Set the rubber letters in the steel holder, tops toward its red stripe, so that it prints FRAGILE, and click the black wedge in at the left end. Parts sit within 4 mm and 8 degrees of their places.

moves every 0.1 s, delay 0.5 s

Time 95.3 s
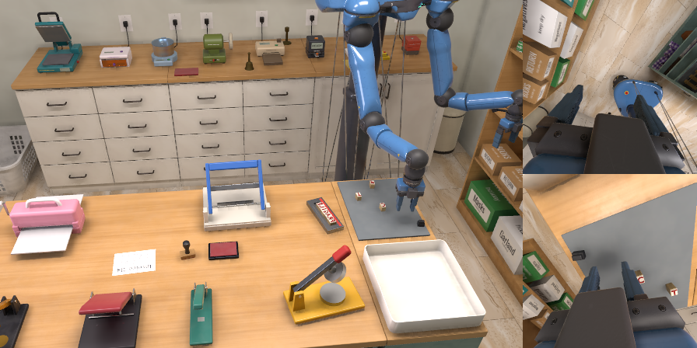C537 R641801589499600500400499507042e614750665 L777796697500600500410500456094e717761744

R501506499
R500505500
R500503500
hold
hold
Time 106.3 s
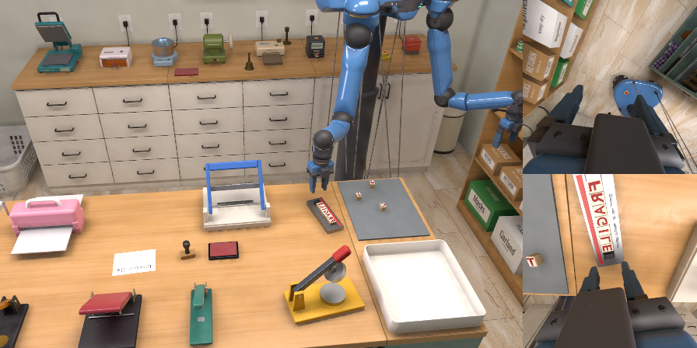C537 R557796616498600495407497465042e588761689 L777796697500600500410500456094e717761744

R504500510500500500500
hold
R500501501
hold
hold
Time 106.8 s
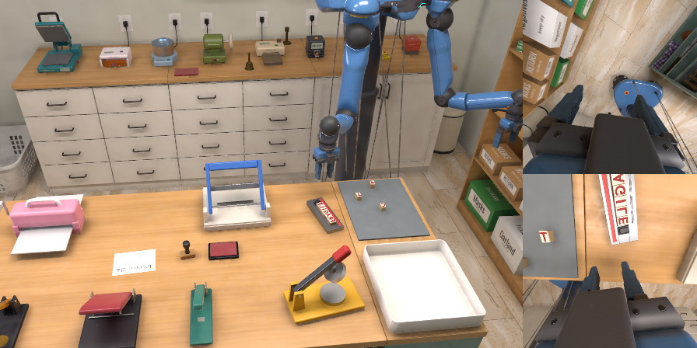C537 R564793632497600492407494465042e595764705 L777796697500600500410500456094e717761744

hold
hold
hold
hold
hold
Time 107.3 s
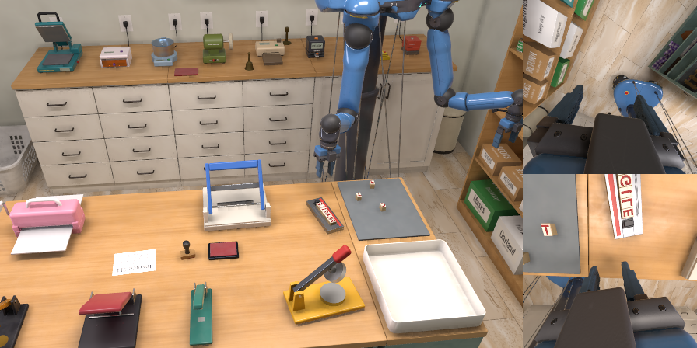C537 R565793635497600492407494465042e596765707 L777796697500600500410500456094e717761744

hold
hold
hold
hold
hold
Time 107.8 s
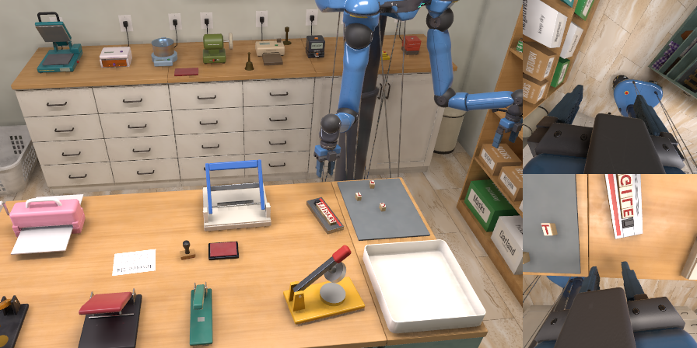C537 R565793635497600492407494465042e596765707 L777796697500600500410500456094e717761744

hold
hold
hold
hold
